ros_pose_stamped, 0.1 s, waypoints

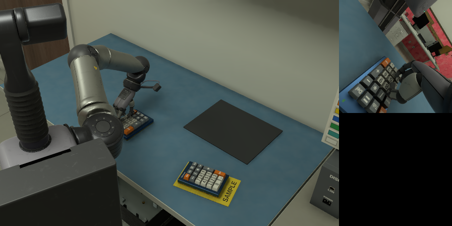R 405 -354 834, 0 0 -100, -36 93 0, 8, tips 14 25 90, 15 55 91, 5 36 62, -8 34 56. Base. Camera -682 65 1787, 68 -38 -62, -48 -88 1
pose: {position: {x: 0.4049, y: -0.3538, z: 0.8345}, orientation: {x: 0.185, y: -0.983, z: 0.000, w: 0.001}}
gripper: {position: 0.0081}
thumb: {thumb_x: 0.0145, thumb_y: 0.0247, thumb_z: 0.0903}
index: {index_x: 0.0145, index_y: 0.0547, index_z: 0.0913}
middle: {middle_x: 0.0055, middle_y: 0.0361, middle_z: 0.0618}
ring: {ring_x: -0.0084, ring_y: 0.0339, ring_z: 0.0555}
base: {forward: 0.0000, left: 0.0000, turn_left: 0.000}

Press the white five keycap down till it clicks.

pose: {position: {x: 0.3956, y: -0.3414, z: 0.8332}, orientation: {x: 0.185, y: -0.982, z: -0.048, w: 0.011}}
gripper: {position: 0.0082}
thumb: {thumb_x: 0.0153, thumb_y: 0.0250, thumb_z: 0.0904}
index: {index_x: 0.0151, index_y: 0.0537, index_z: 0.0917}
middle: {middle_x: 0.0055, middle_y: 0.0362, middle_z: 0.0613}
ring: {ring_x: -0.0084, ring_y: 0.0337, ring_z: 0.0550}
base: {forward: -0.0002, left: 0.0000, turn_left: -0.001}
